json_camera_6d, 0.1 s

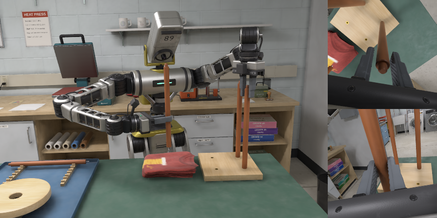R 13 36 1149, 93 -12 35, 37 22 -90, 19. L 308 -57 1089, 4 97 25, 54 19 -82, 29. Base. Camera 553, -3 -97 -25
{"right": {"position": [0.013, 0.036, 1.149], "rotation": [-0.036, -0.968, -0.250, 0.368, 0.220, -0.904], "gripper": 0.019}, "left": {"position": [0.308, -0.057, 1.089], "rotation": [0.842, -0.163, 0.514, 0.538, 0.191, -0.821], "gripper": 0.029}, "base": [0.000, 0.000, 0.000]}

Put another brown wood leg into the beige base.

{"right": {"position": [0.013, 0.036, 1.149], "rotation": [-0.037, -0.968, -0.250, 0.368, 0.220, -0.904], "gripper": 0.000}, "left": {"position": [0.308, -0.057, 1.089], "rotation": [0.461, -0.232, 0.857, 0.887, 0.088, -0.453], "gripper": 0.029}, "base": [0.000, 0.000, 0.000]}
